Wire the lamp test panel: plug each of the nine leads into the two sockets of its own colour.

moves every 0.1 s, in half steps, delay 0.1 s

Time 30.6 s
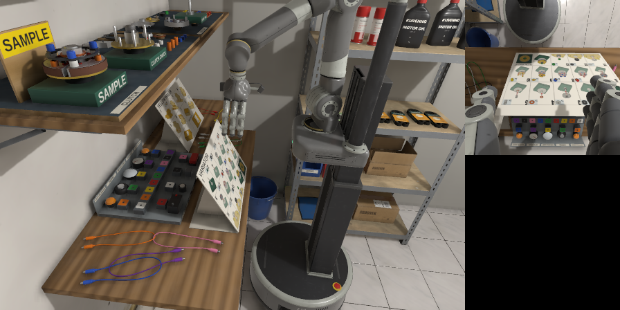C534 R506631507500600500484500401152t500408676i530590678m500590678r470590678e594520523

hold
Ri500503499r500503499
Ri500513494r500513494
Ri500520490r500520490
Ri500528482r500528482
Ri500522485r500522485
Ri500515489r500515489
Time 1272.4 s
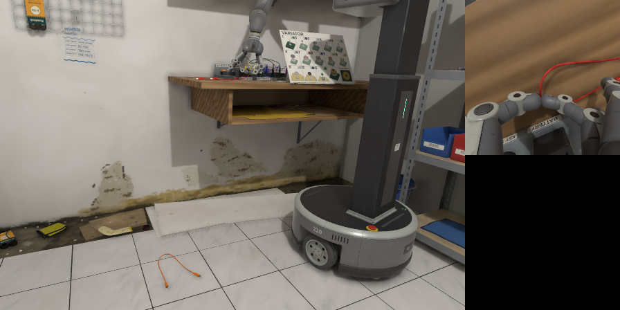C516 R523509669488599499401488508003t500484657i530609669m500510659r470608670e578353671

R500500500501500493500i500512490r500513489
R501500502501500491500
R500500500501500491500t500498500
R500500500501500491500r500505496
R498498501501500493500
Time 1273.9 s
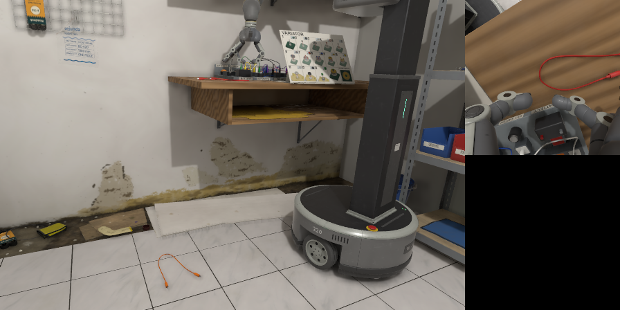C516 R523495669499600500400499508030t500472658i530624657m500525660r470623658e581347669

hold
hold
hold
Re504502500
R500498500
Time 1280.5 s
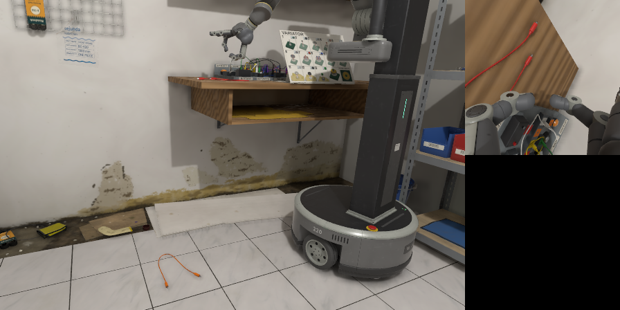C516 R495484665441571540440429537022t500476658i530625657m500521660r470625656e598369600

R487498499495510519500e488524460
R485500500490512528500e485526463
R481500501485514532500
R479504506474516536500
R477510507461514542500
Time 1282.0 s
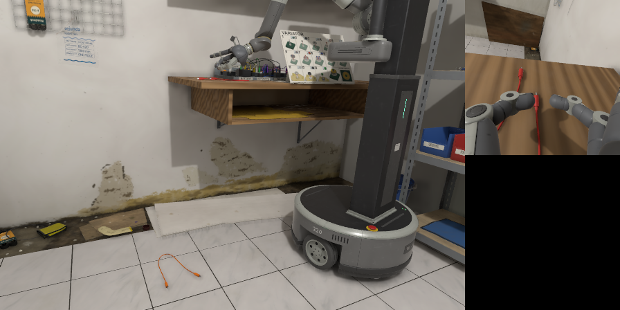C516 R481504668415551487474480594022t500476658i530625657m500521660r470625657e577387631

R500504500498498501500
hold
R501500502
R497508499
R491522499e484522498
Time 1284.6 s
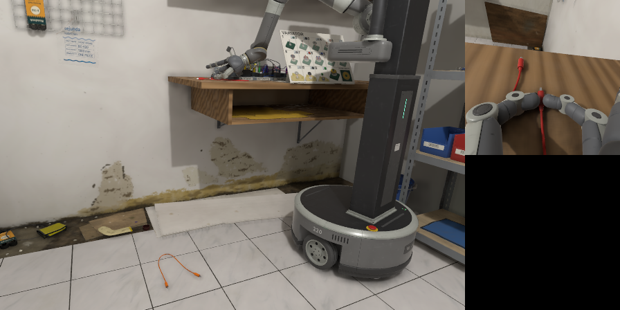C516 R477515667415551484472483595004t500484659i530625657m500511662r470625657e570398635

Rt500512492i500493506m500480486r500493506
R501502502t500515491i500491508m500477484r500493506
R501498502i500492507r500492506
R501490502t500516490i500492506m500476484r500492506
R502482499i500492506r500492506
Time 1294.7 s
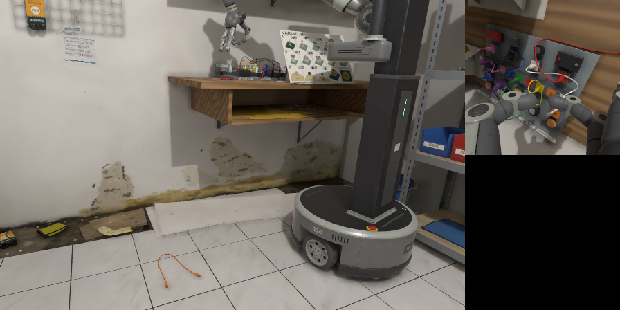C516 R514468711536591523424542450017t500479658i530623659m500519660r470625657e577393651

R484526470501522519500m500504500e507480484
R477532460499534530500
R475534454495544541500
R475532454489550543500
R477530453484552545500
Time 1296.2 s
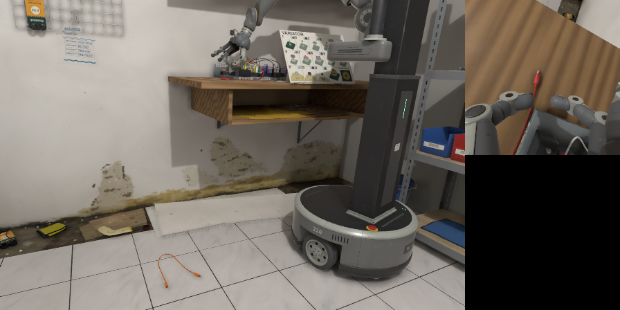C516 R498500677454588487438479575025t500475658i530623659m500523660r470625656e596373653

R497532486490512506500
hold
hold
hold
R493514499
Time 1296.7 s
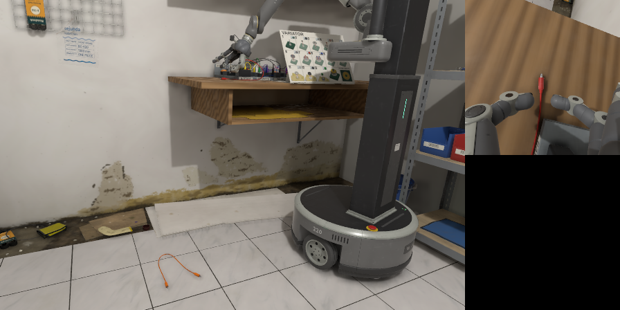C516 R497505674450585485444482581025t500475658i530623659m500523660r470625656e595375658

R485528495
R481532495
R483532494500498500500
R485530495
R484528498
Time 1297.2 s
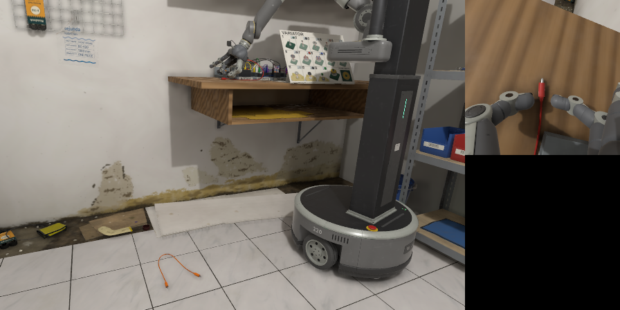C516 R493513673450585484443482581025t500475658i530623659m500523660r470625656e591381660

R488522496
R492514497
hold
R496510500t500498502
Rt500498503
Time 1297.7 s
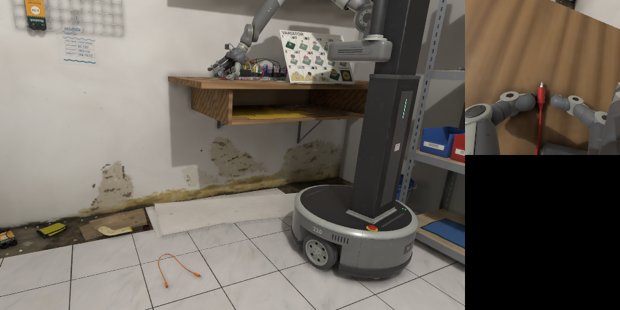C516 R491516672450585484444482581023t500477656i530623659m500523660r470625656e588384661

Rt500497504
Rt500502503i500502498m500496500
Rt500503502m500495500
Rt500503502m500495500
Rt500502502m500495500
Rt500502502m500495500
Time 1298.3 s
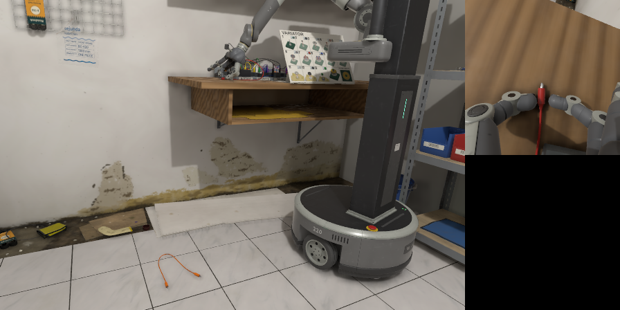C516 R490516672450585484443483581016t500479656i530622660m500519660r470625656e588384661

Rm500495500
Rt500497502m500495500
Rm500495500
Rm500495500
Rt500497502m500495500
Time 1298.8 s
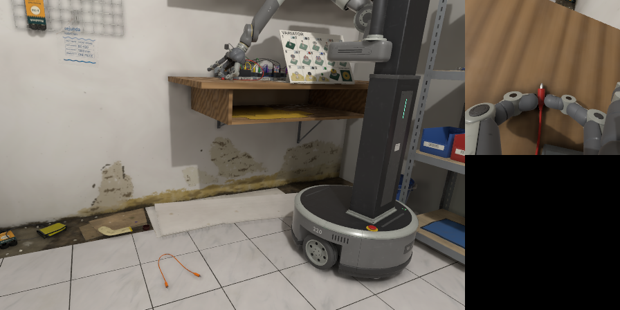C516 R490516672450585484444482581008t500481656i530622660m500512660r470625656e588384661

Rt500500501m500498499r500500501
Rt500503500i500500499m500495497r500498502
Rt500506499i500497503m500491494r500494505
Rt500508498i500493505m500488492r500493506
R501508502i500493505r500492506
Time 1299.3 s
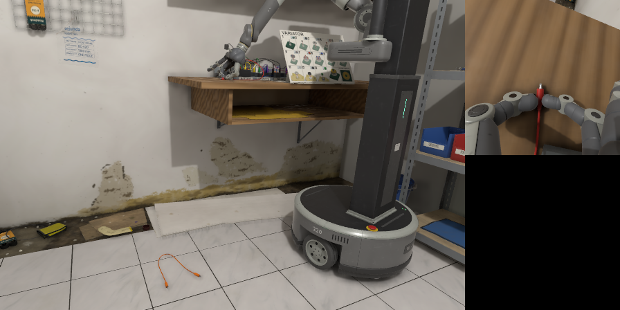C516 R490516672450585484444482581005t500481656i530619662m500509660r470621660e588385661

Rt500508498i500493505m500487492r500492506
Ri500492505r500492506
Ri500492505r500492505
Ri500492505r500492505
R499508503i500492505r500492505
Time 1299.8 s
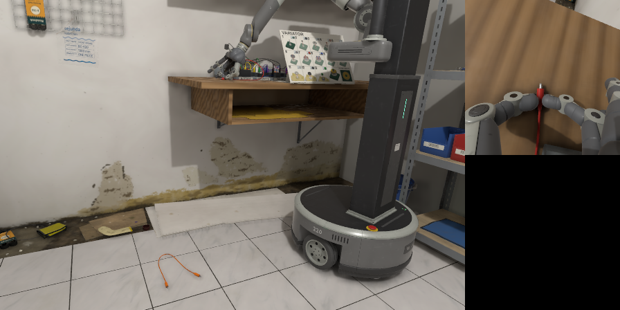C516 R490516672450585484444482581005t500481656i530608669m500509660r470611667e588384661

R496500500i500492504r500492505
R489492494500502500500i500495503r500492505
R471490481500504500500t500508496i500497501r500491504
R456490470500506500500t500506497i500496501m500491495r500493504
R444494462500508500500i500498501r500495502
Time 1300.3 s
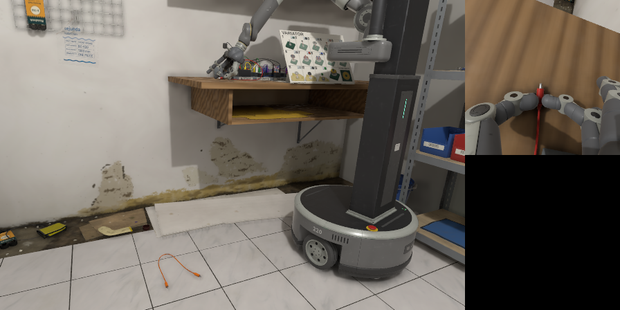C516 R486514669450585485445482582004t500481658i530598675m500509660r470598675e585385656

R439500460503508501500t500507496i500497501m500489494r500497501
R441504459503508501500t500508496m500488493
R446508461501508502500t500508495
R459510473501506502500t500507496
R476512484500504500500t500508495
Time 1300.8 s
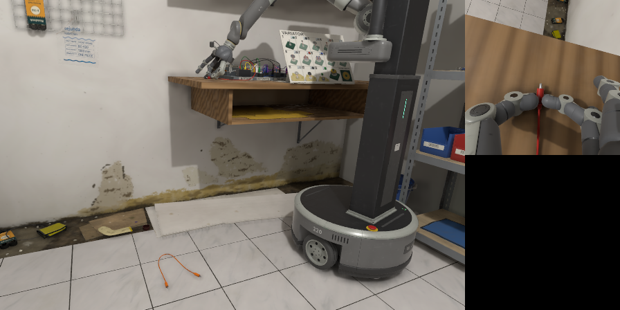C516 R471515659449585489451482585004t500482658i530595676m500509660r470596675e577390645

R490512491
R499512496
hold
hold
Rt500504498m500493496r500498501
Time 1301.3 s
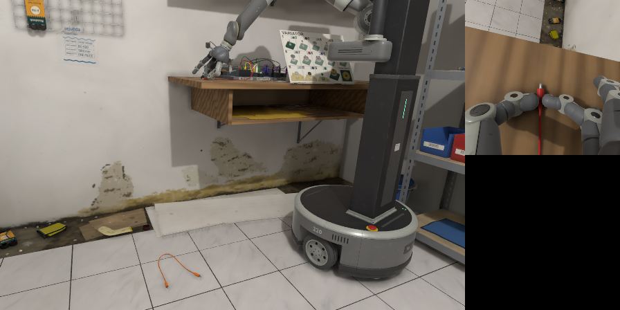C516 R468516657448585491453480586004t500482657i530594676m500510661r470599674e575392642

Rt500500501m500499500r500499500
Rt500498500m500501500r500499500
Rt500496500m500503500r500499500
R500510500t500495501m500504500r500499501
Rt500490502i500509496m500512500r500506497
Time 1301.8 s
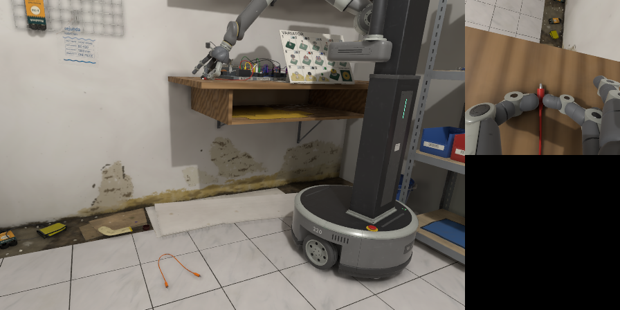C516 R468516657448585491453480586006t500482656i530594676m500511661r470600673e575392642

Rt500487503i500517491m500511499r500515492
Rt500487503i500517491r500516491
Rt500487504i500516489r500515490
Rt500488504i500515489m500501500r500511491
Ri500512491
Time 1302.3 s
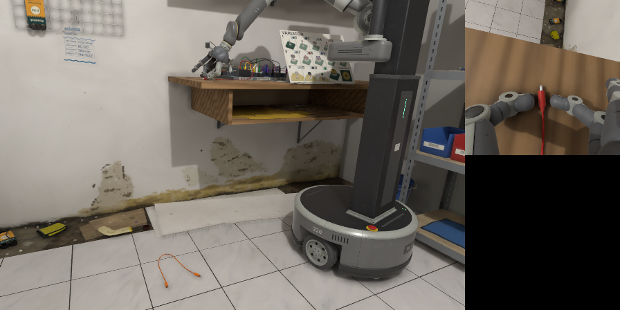C516 R468516657449585490453481586025t500474655i530614666m500523660r470619662e575392642

Rt500490505r500505496
Ri500503497r500503497
Rt500492506r500505496
hold
R507506497t500493506i500504496
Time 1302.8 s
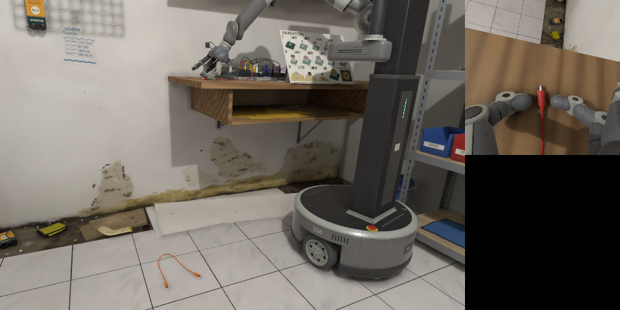C516 R468515658449585490453482586028t500471656i530622659m500523660r470622659e575392642

R514494499t500493506r500501499
R522476500
R527458504t500496503
R525458507t500505498
R512480504t500510496
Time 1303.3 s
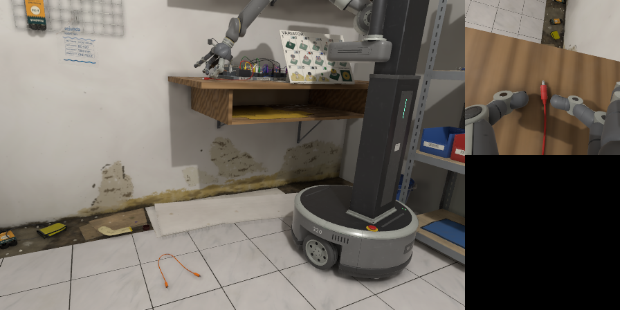C516 R472509658448585490453481586035t500465662i530622660m500523660r470625657e580385642

R503496501
R500502500
hold
Re495502487
Re491502473
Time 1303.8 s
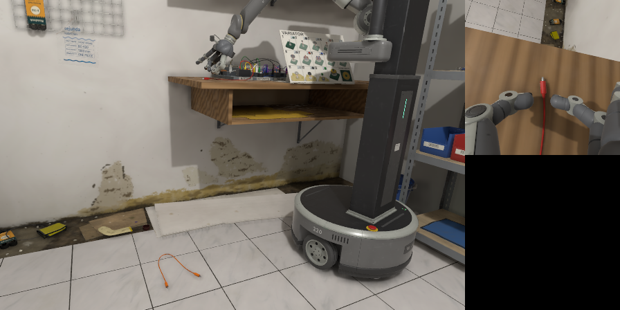C516 R473508658449585490453482586025t500474658i530622660m500523660r470625657e580385642

Rt500501500e490504465
Re489506461
Re488506460
Re487508458
Re487512458
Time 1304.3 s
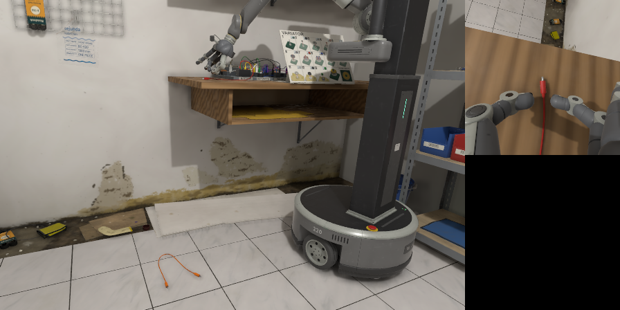C516 R473508658449585490453482586024t500475658i530622660m500523660r470625657e577386630

Re488514455
Re488516455
Re488520453
R501500502e488522453
Re488524453
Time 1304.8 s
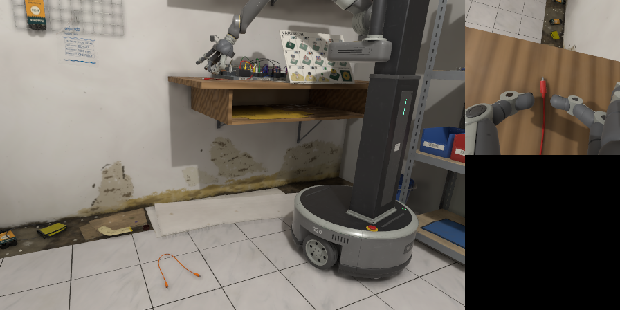C516 R473508658449585490452482586024t500475658i530622660m500523660r470625657e574390620

Re487528451
Re490524463
hold
hold
hold
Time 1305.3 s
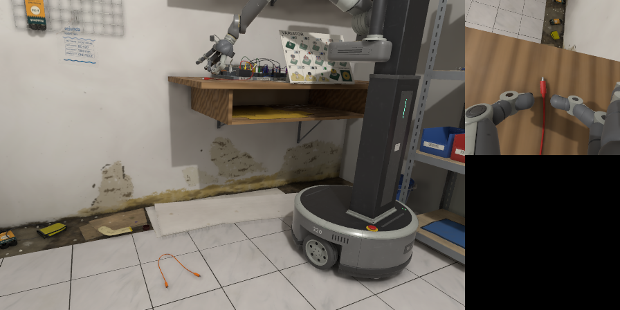C516 R473508658449585490452482586024t500475658i530622660m500523660r470625657e572396610

hold
R504498505492494512500i500503497
R508498510484486526500t500502499i500502498m500496499r500498502
R508498514480484532500t500500499i500503497m500499500r500499500e502490575
R506498510478484532500t500503498i500502498m500495498r500498502e497504572
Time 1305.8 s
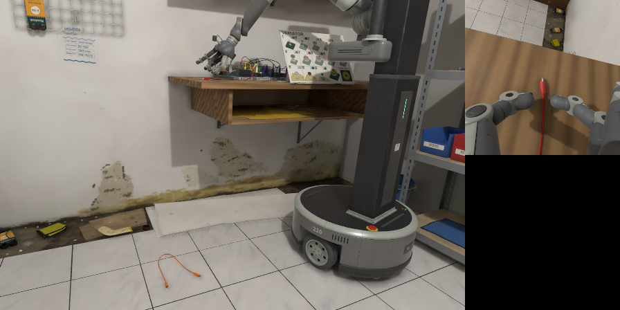C516 R474507659442580482450482585024t500475658i530621660m500522660r470625657e572393617

R506500509477484533500t500501500i500505496m500501500r500501499e494516576
R506500510479486534500m500501501
R508508514481488529500
R507516512485490521500i500502498m500501501
R503512507492494512500
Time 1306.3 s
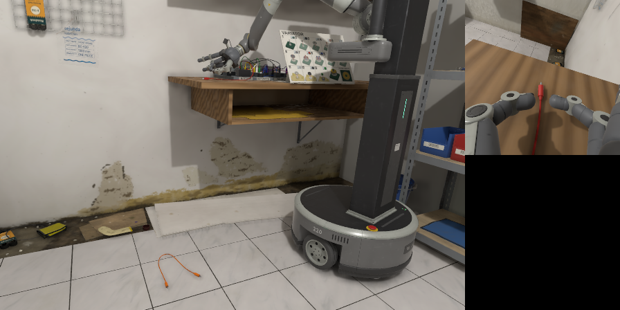C516 R475507661426555461444482581021t500477658i530624657m500521660r470624657e571398636

hold
hold
hold
R487514494500502500500
R475524486
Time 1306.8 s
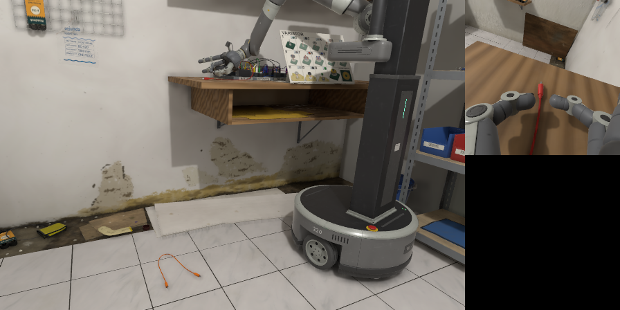C516 R475509662424549457443482580021t500477658i530625657m500521660r470625657e569402641

R468530480
R470526484
R479520491
R488510496
R495512498t500499501
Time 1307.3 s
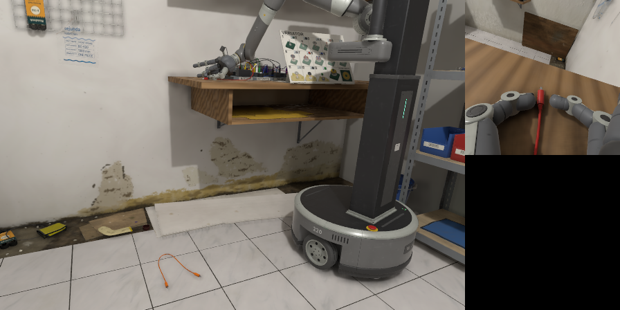C516 R468514658424549457443482580021t500477657i530625657m500521660r470625657e566408640

hold
hold
Rt500505501m500495500
hold
Rm500495500
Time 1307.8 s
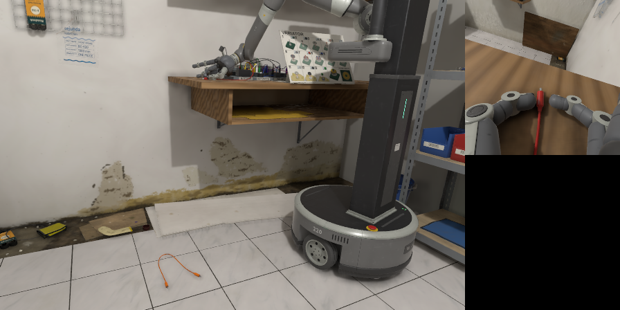C516 R468515658425549457443483580016t500479658i530625657m500518660r470625657e566408640

R498510501t500504500m500495500
Rt500504500m500495500
Rm500495500
Rt500504500m500495500
Rt500504500m500495500
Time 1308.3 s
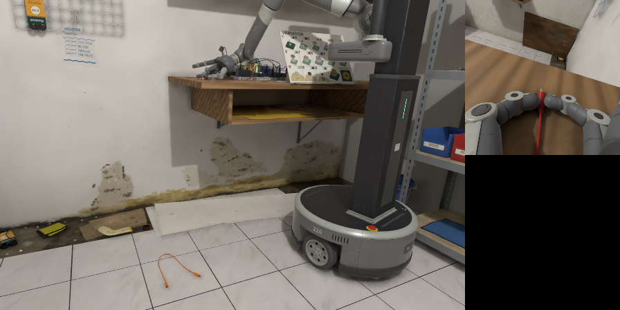C516 R468515657424549457443483580005t500483658i530625657m500512660r470625657e566408639

Rt500505500m500495500
Rt500502498i500499501m500495497r500499501
Rt500507495i500494505m500487491r500494505
Rt500512491i500493506m500479485r500493506
R501506502t500515491i500493506m500477484r500493506
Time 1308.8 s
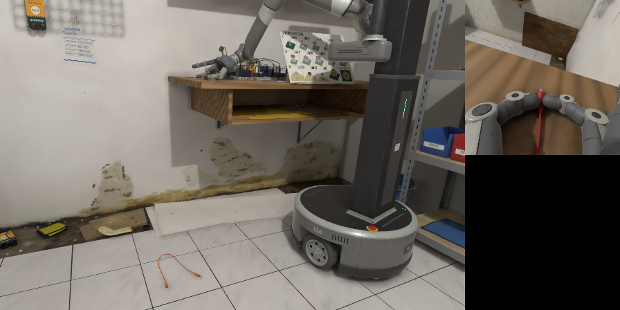C516 R467515658424549457443483581004t500483658i530621660m500510661r470621660e566408639

R501500504t500516491i500492506m500476484r500492506
R501492504i500492506r500492506
R501484502i500492506r500492506
R500476500t500512492i500492505m500480487r500492505
R500472500t500509495i500492505m500485491r500492505
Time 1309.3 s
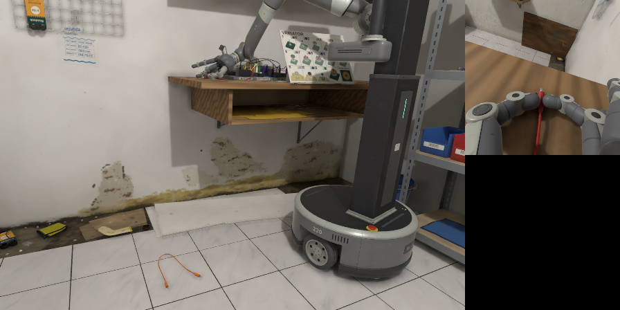C516 R468512658424549458443482580003t500484659i530611668m500511661r470611668e567406639

R500476500t500508495i500492505m500487492r500492505
R500488500i500492505r500492505
Ri500493504r500493504
R500500500i500496502r500496502
hold
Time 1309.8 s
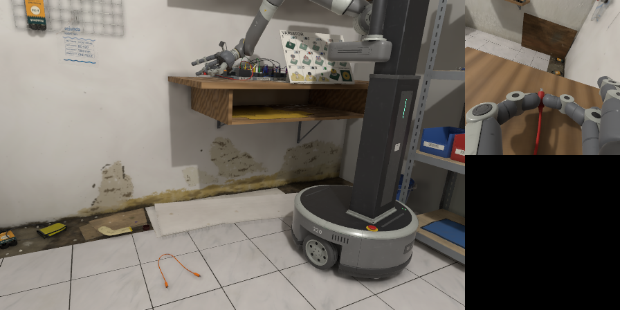C516 R467509658424549458443482580004t500484659i530600675m500511661r470600675e568403638

R502486499497502499500t500509494i500499500m500485490r500499500
R502462499494504496500i500499500m500484490r500499500e509474486
R496436495489514489500t500511494i500498500m500483489r500498501e519452467
R485416484483530479500t500513492i500497501m500480486r500497501e532432446
R498404484474544474500t500514491m500477484e548416438
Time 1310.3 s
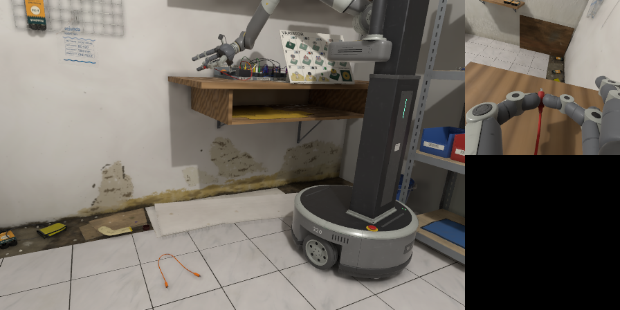C516 R467499657424551461450491586003t500484659i530597675m500511661r470597675e570397635

R532400494466554475500t500516489m500475481e568404443
R568418507458558476500t500518488m500472479e576406459
R591448517452558478500t500520487m500470476
R596476524451556479500
R592490532447556480500i500499500
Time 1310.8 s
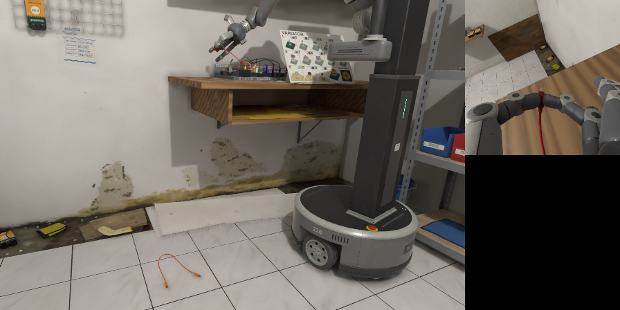C516 R484478660422560482507537592003t500484659i530595676m500511661r470595676e592370623

R583494540444554479500
R572494551444552479500
R559494556446548478500e524484516
R549496558450546477500
R538496558454544475500
